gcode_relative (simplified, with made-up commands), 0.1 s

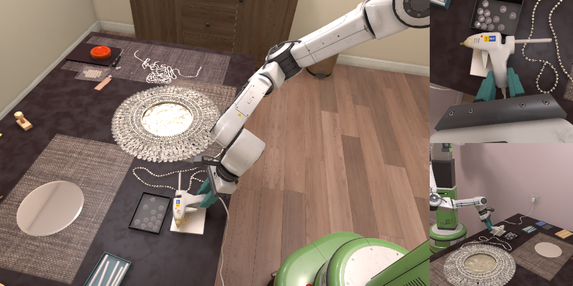R 370 480 762, 10 46 -88, 97 -24 -2, 29. Camera -20 673 1496, 58 -32 -75, -44 -90 4

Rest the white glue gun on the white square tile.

G91 G1 X-0.1 Y-0.1 Z-0.4 A-0.1 B0.0 C-0.1 S0.0
